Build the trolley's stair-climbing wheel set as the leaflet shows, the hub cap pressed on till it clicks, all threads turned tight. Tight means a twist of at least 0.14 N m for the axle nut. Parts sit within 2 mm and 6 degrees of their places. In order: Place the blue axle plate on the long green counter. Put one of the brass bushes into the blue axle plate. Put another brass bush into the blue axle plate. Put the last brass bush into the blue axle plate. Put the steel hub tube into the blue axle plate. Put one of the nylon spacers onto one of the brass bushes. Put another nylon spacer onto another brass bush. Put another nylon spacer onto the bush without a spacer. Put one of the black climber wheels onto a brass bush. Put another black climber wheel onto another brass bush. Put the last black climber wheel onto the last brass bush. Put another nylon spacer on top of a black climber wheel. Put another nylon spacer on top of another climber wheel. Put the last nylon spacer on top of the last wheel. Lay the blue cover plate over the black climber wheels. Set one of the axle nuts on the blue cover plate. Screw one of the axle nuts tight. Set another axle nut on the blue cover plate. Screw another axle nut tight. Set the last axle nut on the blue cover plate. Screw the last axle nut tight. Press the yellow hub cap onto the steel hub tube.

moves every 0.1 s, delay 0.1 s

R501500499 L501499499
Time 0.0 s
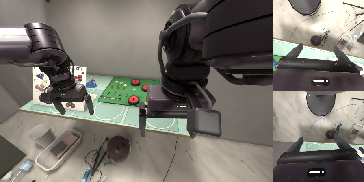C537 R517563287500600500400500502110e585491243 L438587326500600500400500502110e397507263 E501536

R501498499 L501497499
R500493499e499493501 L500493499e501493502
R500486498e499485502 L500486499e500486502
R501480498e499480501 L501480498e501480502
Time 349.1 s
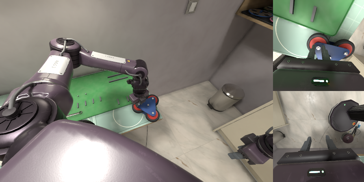C555 R600630261499600500409500458050e622540194 L502658334500600500576500565021e433562333 E530554

L499499499500444500500
L499500499500444500500e502503500
L499500500500444500500e505496502
L500499500500443500500
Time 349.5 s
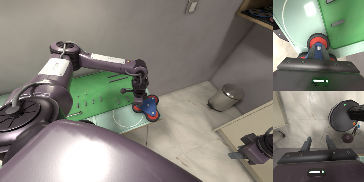C555 R600629261499600500409500458050e622540194 L502658334500600500498500600021e433564333 E530554

L500499499500443500500e502502500
L499500499500448500479e502497501
L499500499500468500500
L499499499500489500500
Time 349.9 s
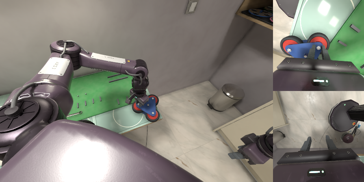C555 R600629261499600500409500458050e622540194 L502658334500600500424500565021e433564333 E530554

hold
L499499499500504500500
L499499499500525500500
L499499499500546500500
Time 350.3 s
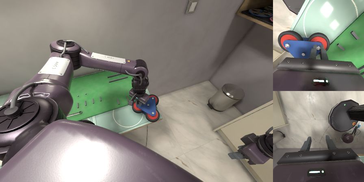C555 R600629261499600500409500458050e622540194 L502658334500600500419500559012e433564333 E530554

L499499499500555500500e504492502
L499499499500556500500
L499499499500556500500
L499499499500557500500e505492502
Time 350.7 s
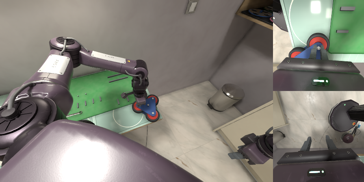C555 R600630261499600500409500458050e622540194 L502659334500600500484500599012e434561334 E530554

L499499499500557500500
L499499500500556500500e505491502
L499499500500556500500
L499499500500557500500e506490502
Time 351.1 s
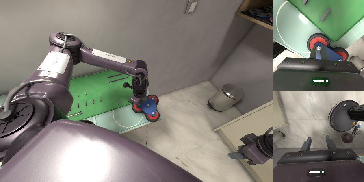C555 R600630261499600500409500458050e622540194 L502659333500600500565500576012e435557334 E530554

L499499500500557500500
L499499500501556500500
L500499500501556500500e508490502
L500499500500556500500
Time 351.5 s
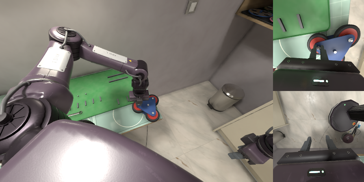C555 R600630262499600500409500458050e622540194 L502659334500600500600500498012e437553335 E530554

L500499500500556499500
L500499500500557500500e507489501
L500499500500557500500e504495501
L500499500500556499500
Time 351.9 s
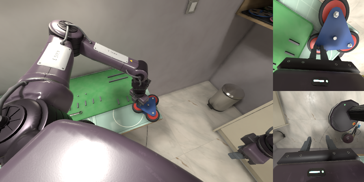C555 R600629262499600500409500458050e622539194 L502658334499600500563500422012e440548336 E530554

L500499499500556499500e500501500
L500499499500557500500
L500499499500557500500e499504500
L500499499500556500500
